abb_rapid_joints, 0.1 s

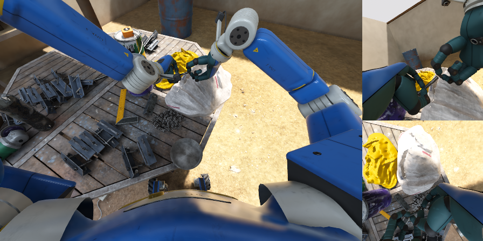R joints 50 51 -32 117 -101 88 -19, 537 -60 305, 22 87 -44, 7 -46 -88, 2, tips 18 34 106, 19 58 107, 6 44 67. L joints 124 44 -128 125 15 -46 161, 555 -20 280, 26 -44 -86, -95 2 -31, 0, tips 18 -37 106, 20 -53 109, 7 -46 62. Torso joints 420. Camera 122 -6 635, 53 -4 -85, -7 -100 0
T_ROB_R: MoveAbsJ [50.4,50.6,-31.6,116.5,-101.2,88.0,-19.5], vmax, fine, tool0;
T_ROB_R: g_MoveTo 2.2;
T_ROB_R: Set_thumb [17.7,33.7,106.2];
T_ROB_R: Set_index [19.0,58.0,107.3];
T_ROB_R: Set_middle [6.4,43.7,67.5];
T_ROB_L: MoveAbsJ [123.8,43.9,-128.2,125.1,14.6,-46.3,161.1], vmax, fine, tool0;
T_ROB_L: g_MoveTo 0.0;
T_ROB_L: Set_thumb [18.1,-37.2,106.2];
T_ROB_L: Set_index [19.6,-53.3,108.6];
T_ROB_L: Set_middle [6.6,-45.6,62.4];
Set_torso [419.5];

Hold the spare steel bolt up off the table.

T_ROB_R: MoveAbsJ [50.5,50.4,-31.8,116.5,-101.4,88.0,-19.3], vmax, fine, tool0;
T_ROB_R: g_MoveTo 0.0;
T_ROB_R: Set_thumb [17.7,35.0,105.7];
T_ROB_R: Set_index [19.3,55.5,106.2];
T_ROB_R: Set_middle [6.4,43.7,67.4];
T_ROB_L: Set_thumb [19.3,-42.4,104.1];
T_ROB_L: Set_index [20.2,-48.3,105.5];
T_ROB_L: Set_middle [6.6,-45.7,62.3];
